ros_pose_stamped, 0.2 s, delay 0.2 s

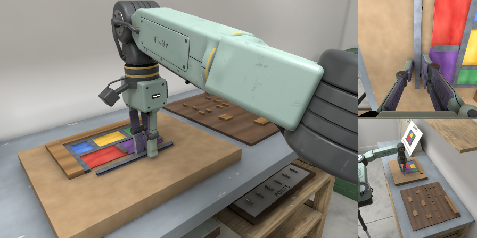R 596 349 51, 0 0 -100, 100 1 0, 18. Base. Camera 174 593 313, 73 -57 -39, -62 -78 -3
pose: {position: {x: 0.5964, y: 0.3485, z: 0.0507}, orientation: {x: -0.705, y: -0.710, z: -0.002, w: 0.001}}
gripper: {position: 0.0180}
base: {forward: 0.0000, left: 0.0000, turn_left: 0.000}

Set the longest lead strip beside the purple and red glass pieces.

pose: {position: {x: 0.5986, y: 0.3484, z: 0.0523}, orientation: {x: -0.703, y: -0.708, z: -0.050, w: -0.046}}
base: {forward: 0.0000, left: 0.0001, turn_left: 0.000}
